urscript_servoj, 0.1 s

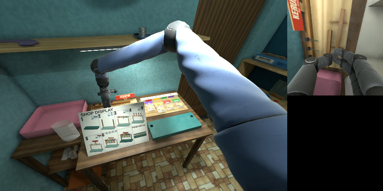R joints 106 5 -116 88 -60 9 -10, 818 152 164, 14 9 -99, -99 -8 -15, 0, tips 0 -5 174, 15 6 176, -15 5 176. Torso joints 703. Base. Head -11 37. Camera 142 -19 752, 78 -14 -61, -18 -98 0
servoj([1.8579, 0.0890, -2.0255, 1.5430, -1.0450, 0.1602, -0.1781])
rq_move(255)
set_thumb([0.000, -0.005, 0.174])
set_index([0.015, 0.006, 0.176])
set_middle([-0.015, 0.005, 0.176])
set_torso([0.703])
set_base([0.000, 0.000, 0.0000])
set_head([-0.1847, 0.6536])

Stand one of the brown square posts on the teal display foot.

servoj([1.8103, 0.0524, -2.0468, 1.4566, -1.0755, 0.2131, -0.1892])
rq_move(210)
set_thumb([0.000, -0.027, 0.176])
set_index([0.015, 0.025, 0.178])
set_middle([-0.015, 0.025, 0.178])
set_base([0.000, 0.000, 0.0001])
